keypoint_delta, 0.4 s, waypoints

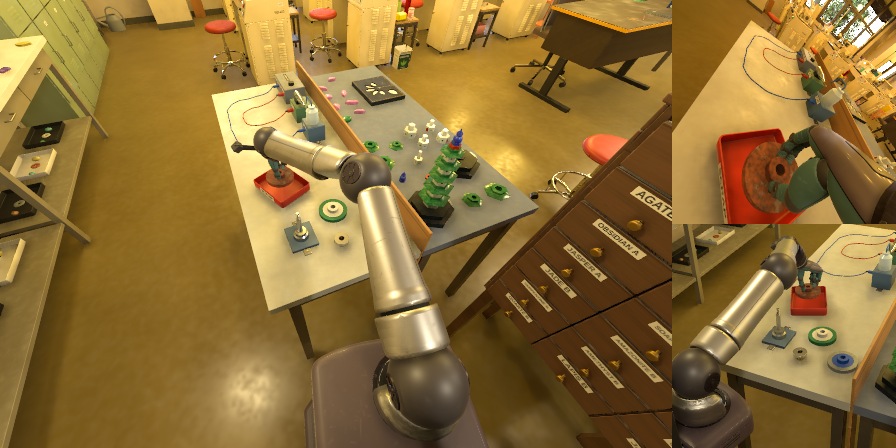R -200 648 740, 0 100 0, 0 0 100, 31, tips 17 24 124, 24 70 125, 7 69 125, -10 43 56, -22 42 51. Camera 734, 0 79 61, 100 0 0

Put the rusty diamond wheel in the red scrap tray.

R498519500499500515499500485t503538485i497478493m499483493r500499500l500500500
